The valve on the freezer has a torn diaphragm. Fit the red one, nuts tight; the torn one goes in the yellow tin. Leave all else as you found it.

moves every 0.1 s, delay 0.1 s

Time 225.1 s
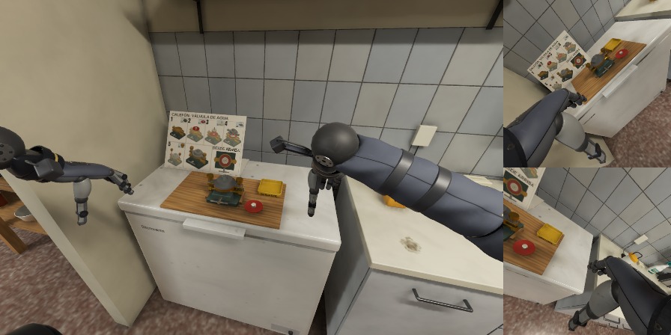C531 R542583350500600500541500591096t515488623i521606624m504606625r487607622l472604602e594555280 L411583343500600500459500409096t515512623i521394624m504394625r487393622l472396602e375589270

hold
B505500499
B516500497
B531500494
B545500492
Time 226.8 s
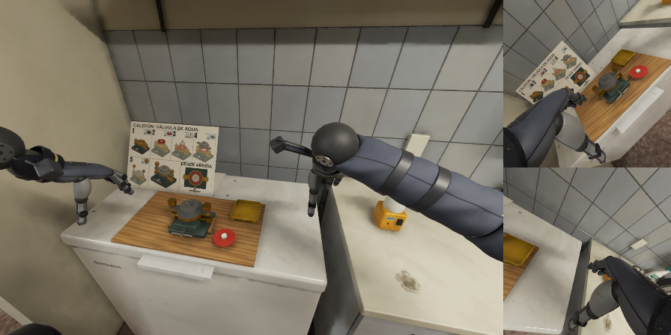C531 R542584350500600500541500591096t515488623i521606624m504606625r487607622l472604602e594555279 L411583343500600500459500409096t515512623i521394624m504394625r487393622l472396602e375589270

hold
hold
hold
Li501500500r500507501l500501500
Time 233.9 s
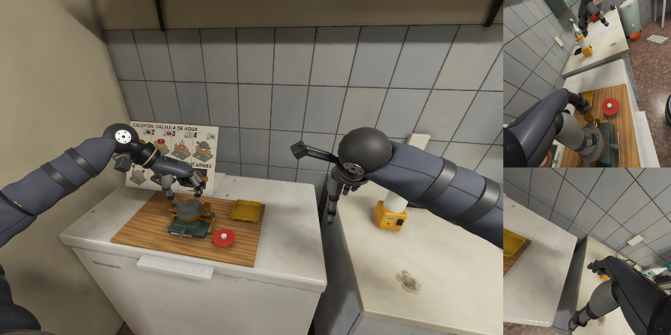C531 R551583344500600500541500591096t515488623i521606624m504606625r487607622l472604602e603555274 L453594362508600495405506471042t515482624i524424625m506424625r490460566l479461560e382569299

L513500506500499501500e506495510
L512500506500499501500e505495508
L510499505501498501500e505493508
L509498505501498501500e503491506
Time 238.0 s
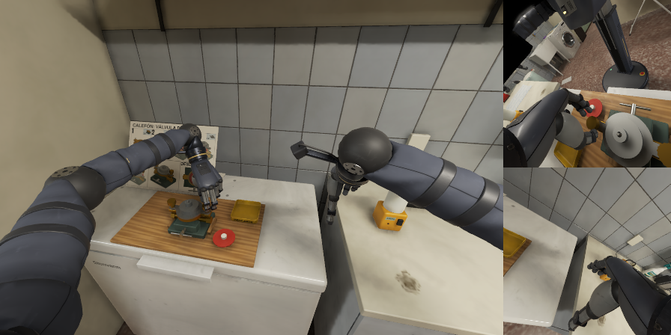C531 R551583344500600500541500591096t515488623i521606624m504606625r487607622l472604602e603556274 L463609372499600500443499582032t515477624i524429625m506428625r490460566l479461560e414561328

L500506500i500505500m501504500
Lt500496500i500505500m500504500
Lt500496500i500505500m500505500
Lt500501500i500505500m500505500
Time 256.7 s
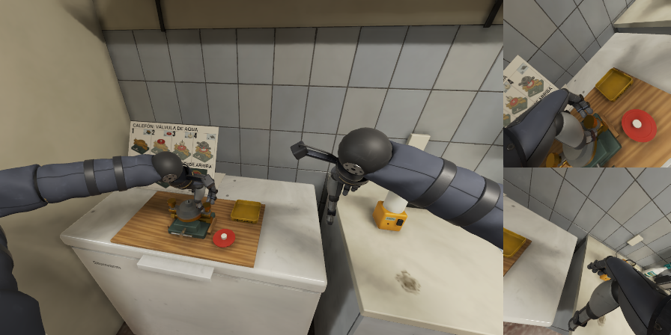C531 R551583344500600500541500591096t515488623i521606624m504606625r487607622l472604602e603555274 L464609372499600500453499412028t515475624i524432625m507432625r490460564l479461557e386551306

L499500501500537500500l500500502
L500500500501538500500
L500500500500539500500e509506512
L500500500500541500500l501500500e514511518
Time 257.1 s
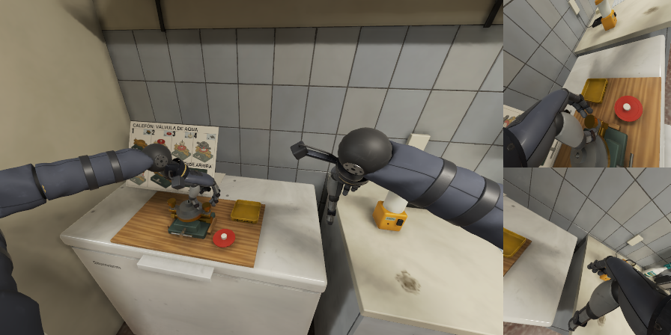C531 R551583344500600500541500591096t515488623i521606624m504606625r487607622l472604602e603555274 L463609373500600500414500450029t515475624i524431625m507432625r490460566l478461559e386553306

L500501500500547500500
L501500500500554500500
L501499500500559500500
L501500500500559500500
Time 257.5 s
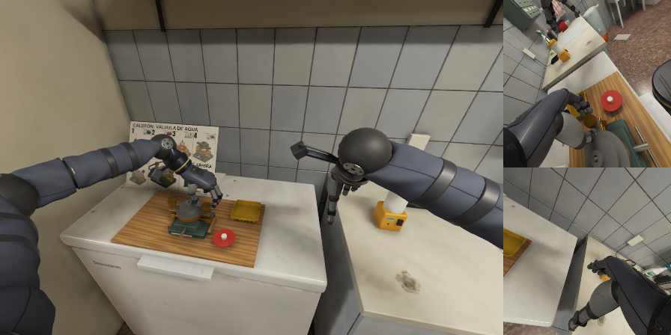C531 R551583344500600500541500591096t515488623i521606624m504606625r487607622l472604602e604555274 L463609373499600500401499516029t515475624i524431625m507432625r490460566l479461559e396556316

L501501500500550500500e541499526
L500501499500538500500
L499499499500521501500e519494510
L500500499500508501500
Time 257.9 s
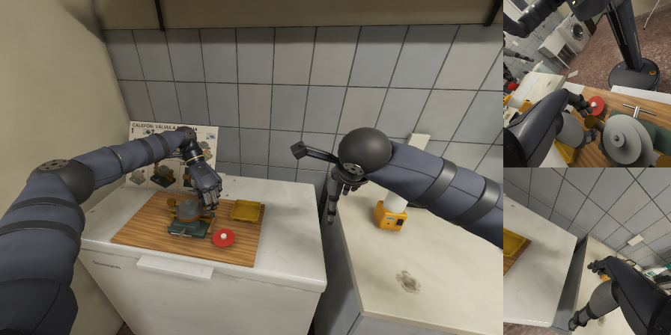C531 R551583344500600500541500591096t515488623i521606624m504606625r487607622l472604602e603555273 L463609372501600500438500578029t515475624i524431625m507432625r490460566l479461559e412556327

L500500500
hold
hold
hold
L500500500t500496500i500504500m500505500
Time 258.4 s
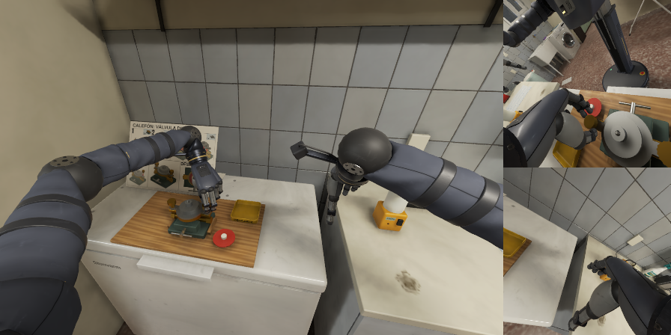C531 R551584344500600500541500591096t515488623i521606624m504606625r487607622l472604602e603555273 L463610372500600500443500583029t515475624i524431625m507432625r490460566l479461559e414555328

L500501499
L500502499t500496500i500504500m500505500
Lt500501500i500504500m500505500
Li500504500m499500500
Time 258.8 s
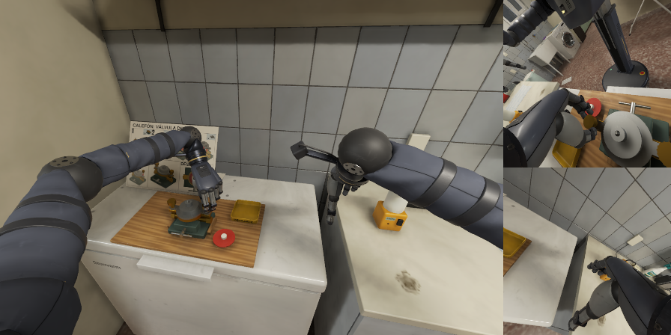C531 R551583344500600500541500591096t515488623i521606624m504606625r487607622l472604602e603555274 L463610372500600500443500582022t515473624i524435625m507436626r490460566l479461559e414555328

L500500500500498500500i500504500
L499500500500490500500t501495499i499500500m500503499
L499500500500479500500t501488498i499504499m500507498r500500498l500500498
L499500500500465500500r500500497
L500500500500453500500t501488497i499506498m500508497l501500497e462500475
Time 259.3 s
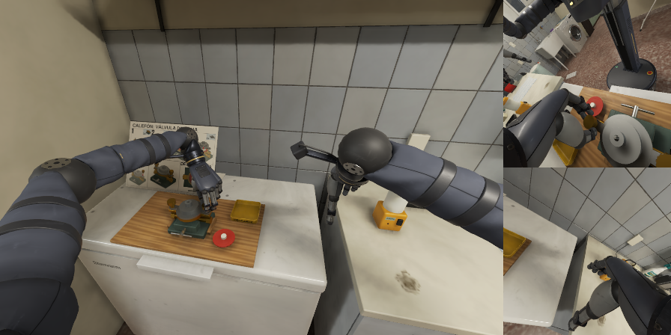C531 R551584344500600500541500591096t515488623i521606624m504606625r487607622l472604602e603555273 L463610372500600500431500573021t515473624i524437625m506437626r490460565l479461559e410556326

L499500500500445500500t502486496i499507497r500500497
L499500500501443500500t502484495i499508497m499510496r500500497l501500498
L499500500501448500500t502483495l500500498
L500500500500454499500t502482494i498509497m499511495r500500497l500500498e477498475
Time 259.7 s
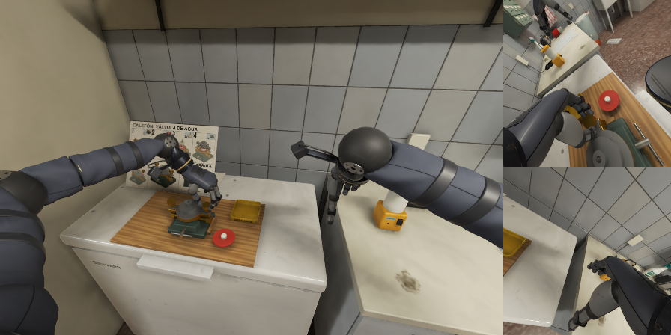C531 R551583344500600500541500591096t515488623i521606624m504606625r487607622l472604602e603555274 L463610373499600500400499505019t515471624i524437625m506437626r490460562l480461556e393556314

L500500500500457499500l500500498
L500500499501459500500r500499497l500499498
L500500499501460500500
L500500500500461500500
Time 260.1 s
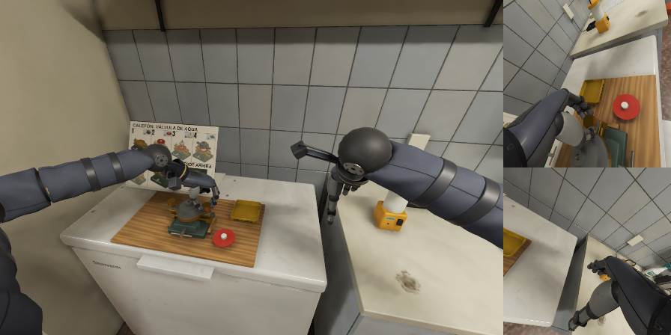C531 R551583344500600500541500591096t515488623i521606624m504606625r487607622l472604602e603555274 L463610373499600500418500443019t514471624i524437625m506437625r491460559l479460553e386556306

L500500500500460500500t503483495r499499499l500499499
L500500500500459500500
L500500499500457500500
L500500499500452500500t502483495r500499499l500499499e521492523
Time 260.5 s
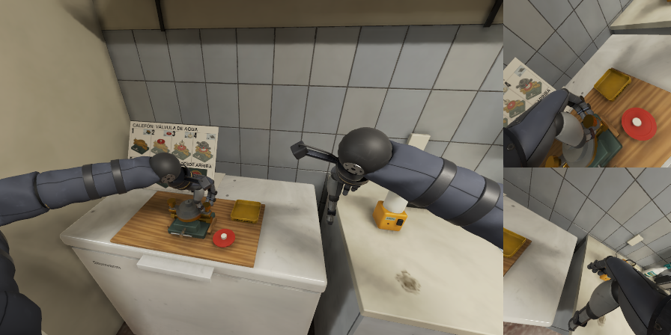C531 R551583344500600500541500591096t515488623i521606624m504606625r487607622l472604602e603555274 L463610373500600500463500407019t515471624i524437625m506437625r490458557l479459552e386555306

L500500500500447500500
L500500500499443501500
L500500500499441501500e544492535
L500500500500441501500
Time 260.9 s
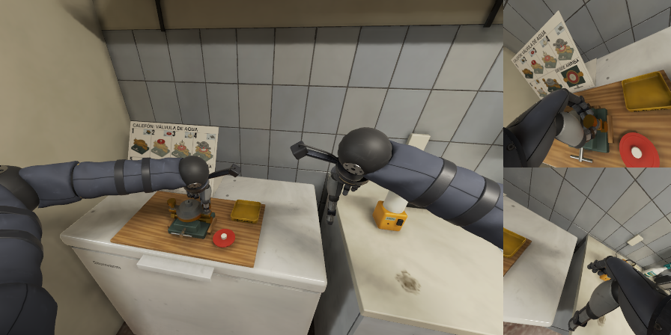C531 R551583344500600500541500591096t515488623i521606624m504606625r487607622l472604602e603555274 L463610373500600500537500407019t515471624i524437625m506437625r490458556l478458551e398553318

L500500499500441501500e547491527
L501500499499440501500e547478521
L500500499499442501500e545472515
L500499500500452500500e535478509
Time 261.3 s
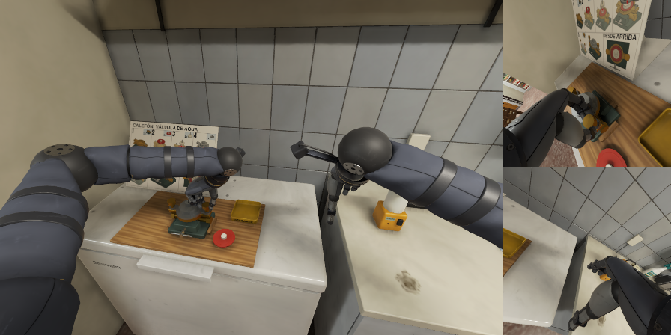C531 R551583344500600500541500591096t515488623i521606624m504606625r487607622l472604602e603555274 L463610372500600500595500469019t515471624i524437625m506438625r490458556l478458551e417547329

L500499500500466500500
L500499500500482500500
hold
hold
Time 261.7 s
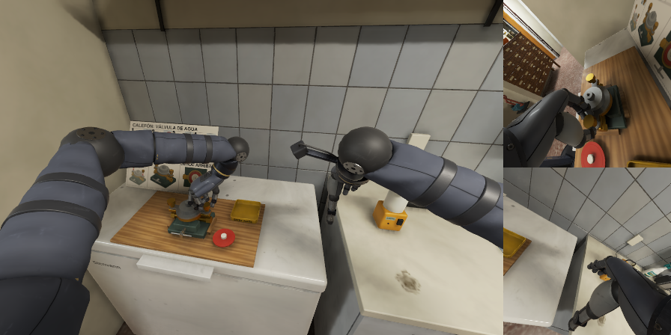C531 R551583344500600500541500591096t515488623i521606624m504606625r487607622l472604602e603555273 L463610372500600500598500522019t514471624i524437625m506437625r490458556l478458551e428542332

Lt502483495i499508498m500510496r500499500
Lt501492498i499504499m500505498
L500498500500501500500t500501500i499500500m499500500r500501500
L500497500500510500500t500502500i500498500m500498500r500501500
L500497499500521500500t500503500i500497500m500497500
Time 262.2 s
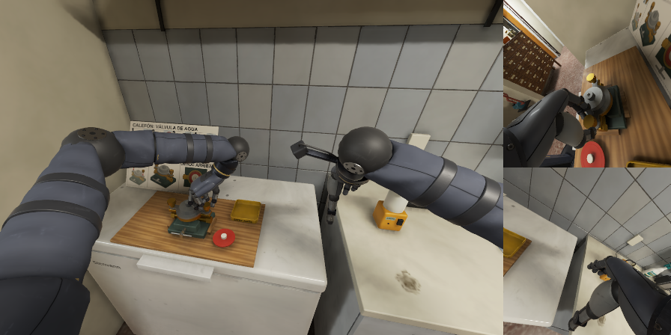C531 R551583344500600500541500591096t515488623i521606624m504606625r487607622l472604602e603555274 L463610373500600500598500521021t514472624i524437625m505437625r490457556l478458551e428542332

L500497499500535500500e483491492
L500499499500547500500i500498500
L500499500500554500500m500497500r500501502l500501502
L500500500500557500500i500498500r500501504l500501503e459499480
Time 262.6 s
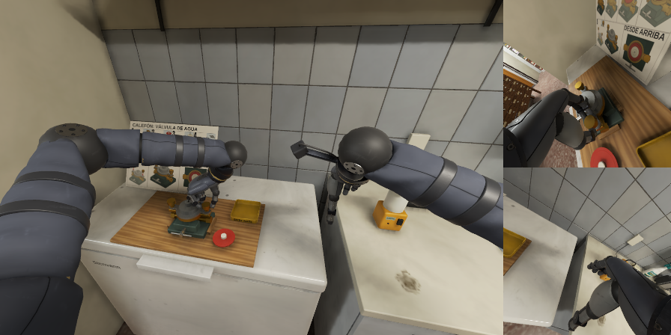C531 R551583344500600500541500591096t515488623i521606624m504606625r487607622l472604602e603555274 L463609373500600500593500463026t514475624i524433625m505434625r490458556l478458551e416540327

L500500499500558500500t501500500m501498500l501502506
L500500499499558500500r500501506l500501504e450519471
L500500499499558500500l500500503
L499500500500556499500r500500504l500500502
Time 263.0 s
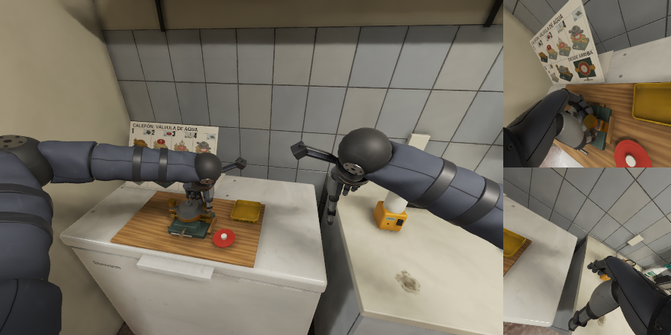C531 R551583344500600500541500591096t515488623i521606624m504606625r487607622l472604602e603555274 L464609372499600499542500409028t515475624i524432625m506431625r490459561l478460556e401543319

L499500500501551499500r500500502
L499500500500545499500r500500502e479510478
L500500501500542499500l500500501
L500499501500540499500i500499500
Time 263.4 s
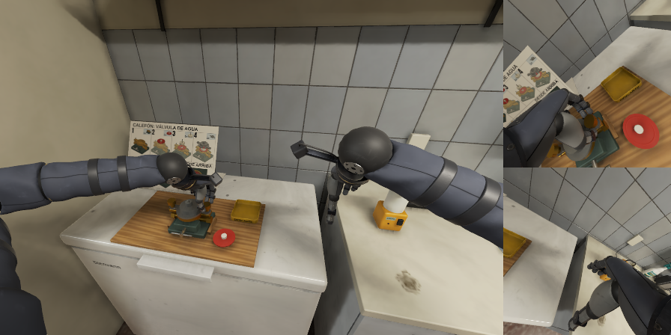C531 R551583344500600500541500591096t515488623i521606624m504606625r487607622l472604602e604555274 L463609372499600500467499405028t515475624i524432625m506431625r490460565l478460558e387550307

L499500501500538500500l500501501
L499500501500538500500l501501501
L500500501500539500500
L500500500500540500500e510509514
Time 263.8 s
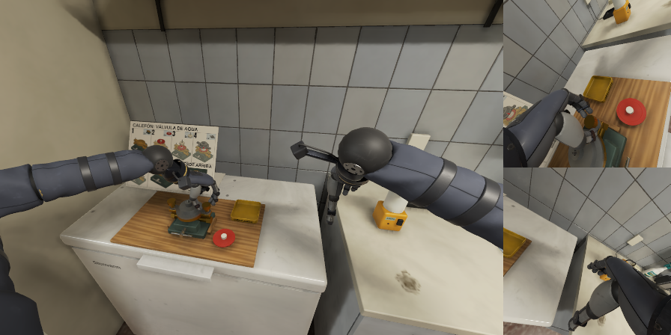C531 R551583344500600500541500591096t515488623i521606624m504606625r487607622l472604602e603555274 L463609372499600500421499439029t515475624i524431625m506431625r490460566l478461559e386552305

L501500500500543500500e514515518
L500501499499549500500
L500500500500556500500
L501499500500559500500
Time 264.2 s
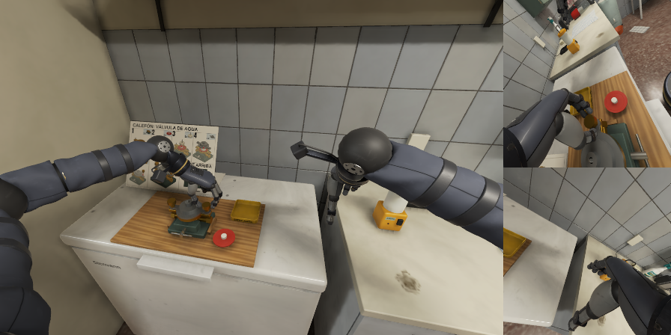C531 R551583344500600500541500591096t515488623i521606624m504606625r487607622l472604602e604555274 L463609372499600500400499499029t515475624i524431625m506431625r490460566l479461560e392556313

L501500500500557500500
L501500500500548500500e540496525
L500500500500535501500
L499499500500518501500
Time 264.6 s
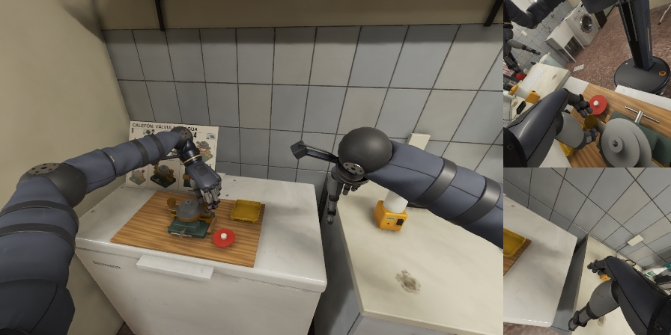C531 R551583344500600500541500591096t515488623i521606624m504606625r487607622l472604602e603555273 L463609372501600500430500571029t515475624i524431625m506431625r490460566l479461560e409556326

L499500499500506501500
hold
L500500500
Lt500496500i500504500m500505500
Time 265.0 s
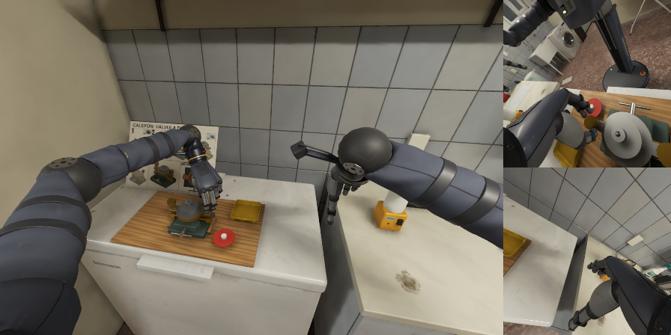C531 R551583344500600500541500591096t515488623i521606624m504606625r487607622l472604602e603555274 L463609372500600500443500582029t515475624i524431625m506431625r490460566l479461560e414556328

L501502500
L500504500i500504500m500505500
Lt500502500i500504500m500505500
Li500504500m500501500
